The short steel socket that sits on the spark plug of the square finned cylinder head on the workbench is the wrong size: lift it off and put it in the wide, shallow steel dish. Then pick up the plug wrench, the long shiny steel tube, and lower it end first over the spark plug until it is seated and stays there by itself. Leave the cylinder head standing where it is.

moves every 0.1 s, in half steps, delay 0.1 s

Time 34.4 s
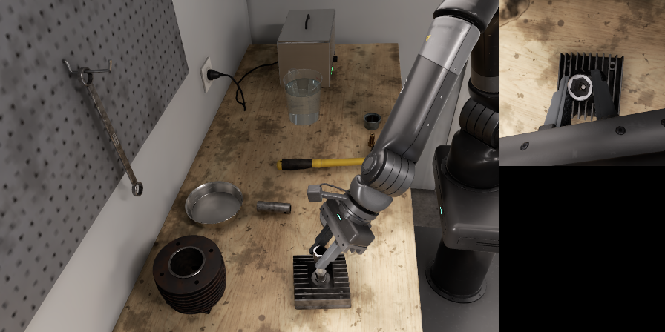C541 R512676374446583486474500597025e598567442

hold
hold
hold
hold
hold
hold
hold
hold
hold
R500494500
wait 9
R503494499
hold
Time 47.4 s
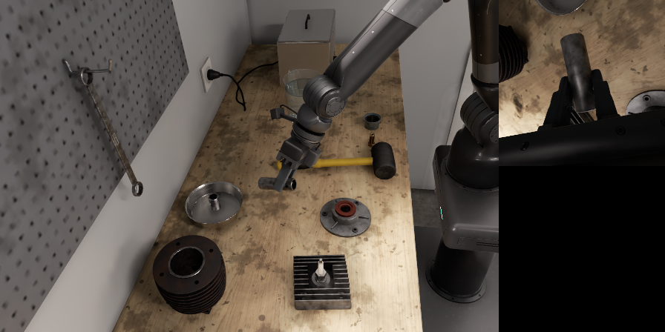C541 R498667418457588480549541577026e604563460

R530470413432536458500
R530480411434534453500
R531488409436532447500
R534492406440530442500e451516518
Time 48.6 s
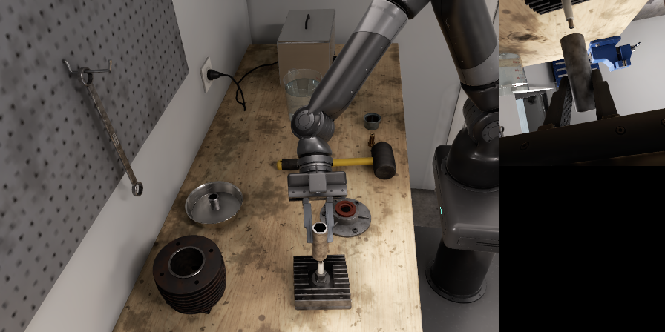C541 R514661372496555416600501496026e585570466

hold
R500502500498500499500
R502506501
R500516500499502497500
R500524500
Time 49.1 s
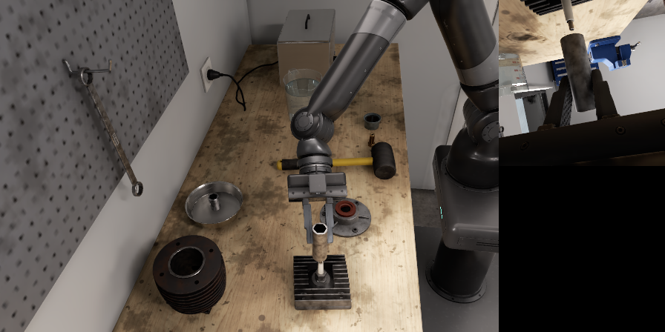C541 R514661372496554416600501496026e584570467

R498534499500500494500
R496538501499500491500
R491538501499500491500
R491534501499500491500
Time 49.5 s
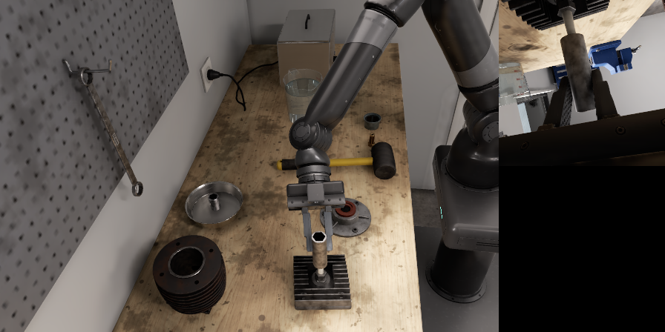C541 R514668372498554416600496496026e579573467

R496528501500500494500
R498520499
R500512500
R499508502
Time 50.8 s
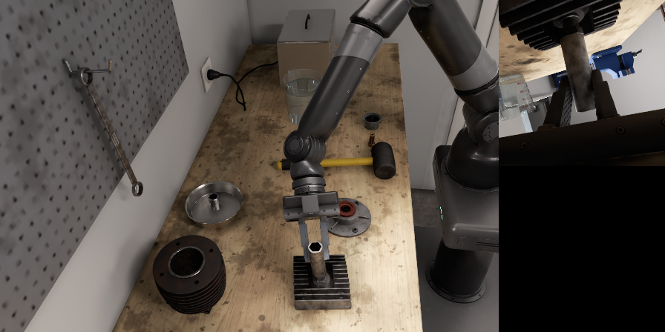C541 R513675372501553415600491496026e573577468

R504504499
R502506494
R503506497503500503500
R504508501502500507500
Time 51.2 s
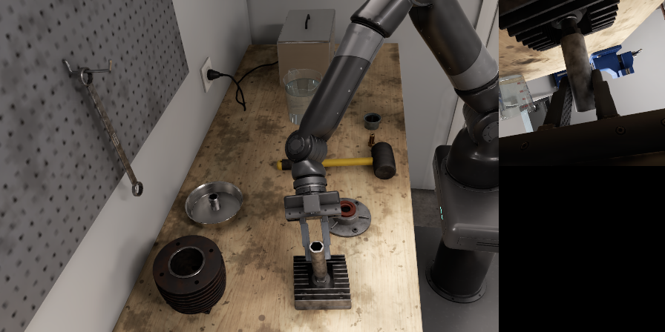C541 R513675372501553415600491496026e573577468

R504504501500500511500
R502506501502500513500
R500504500
hold
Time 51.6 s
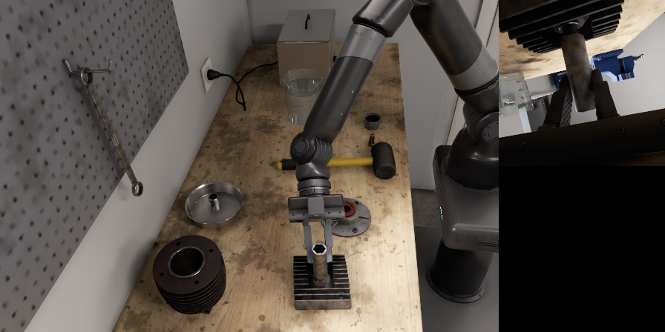C541 R514677372497554416600498496026e574577469

hold
R497506501
R497512501499500502500
R498516499
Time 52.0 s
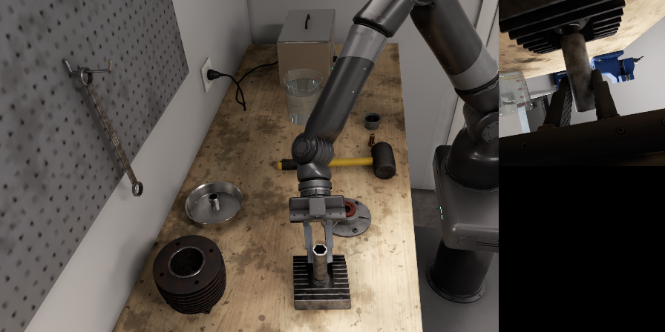C541 R514678372497554416600499496026e572577469

R500514500
R500508500
hold
hold
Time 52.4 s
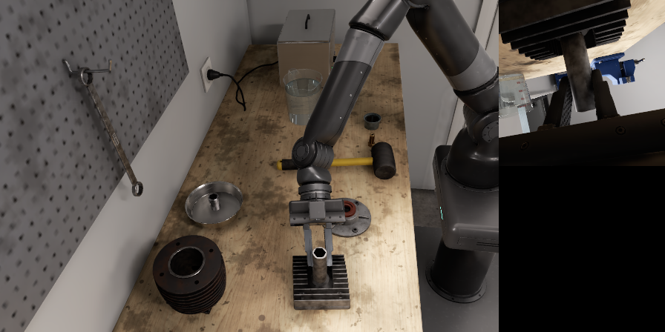C541 R514679372497554416600500496026e571578469

R500506500500500500529
hold
hold
hold
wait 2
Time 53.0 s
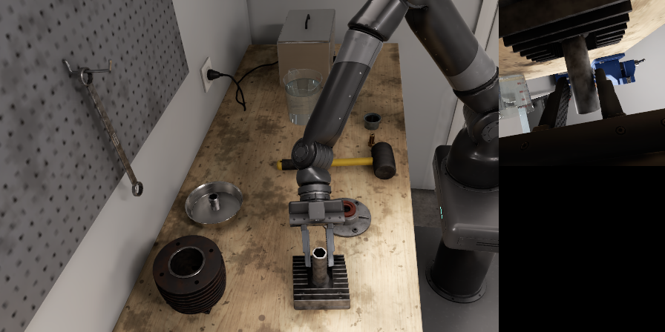C541 R514680372497554416600500496038e571579469

R500498500
hold
R501492509500500500533
R501484526
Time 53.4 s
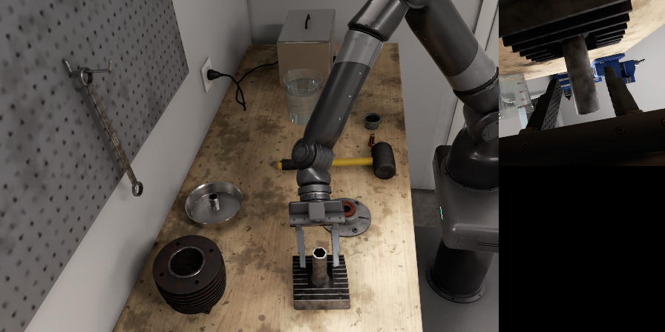C541 R514680372497554416600500496059e571579469

R503470544
R503454556
R501442560
R501436556
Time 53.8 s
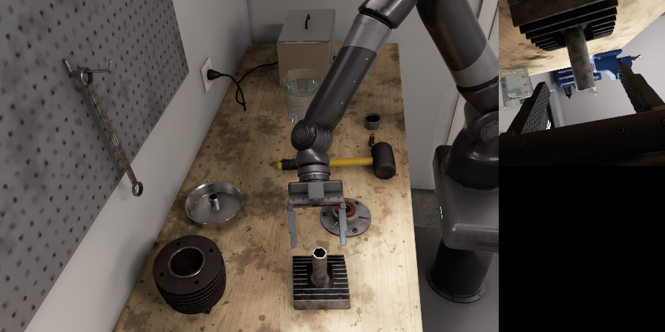C541 R514672382496553416600500496088e578574471

R503442544
R504454531
R501470520
R499486508
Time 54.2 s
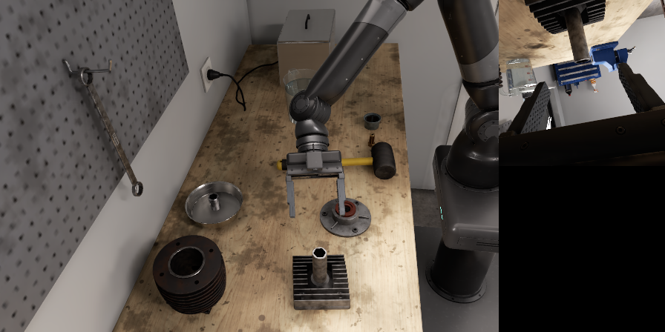C541 R515661391496554416600500496088e590568471

hold
hold
hold
hold
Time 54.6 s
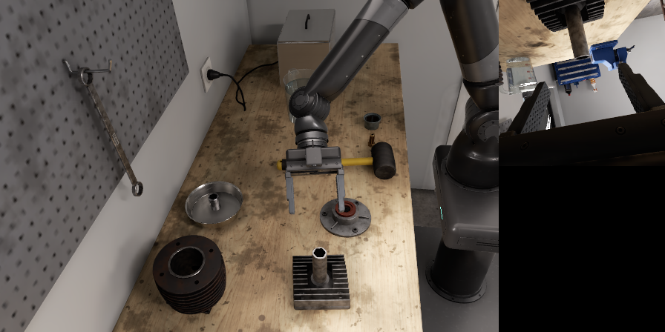C541 R515660391497554416600500496088e591568471

hold
hold
hold
hold
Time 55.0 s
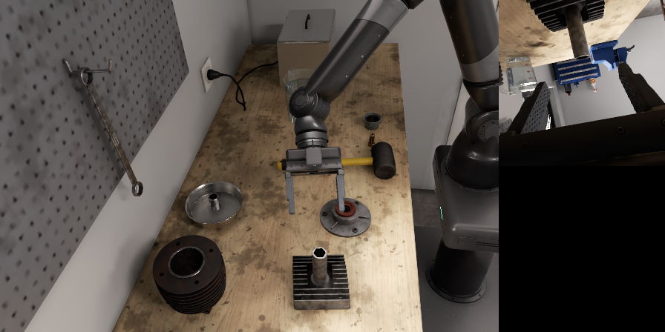C541 R515660391497553416600500496088e591568471

hold
hold
hold
hold
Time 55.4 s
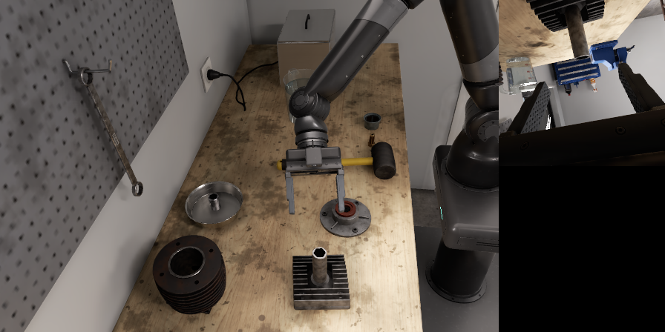C541 R515661391497553416600500496088e591568471

done
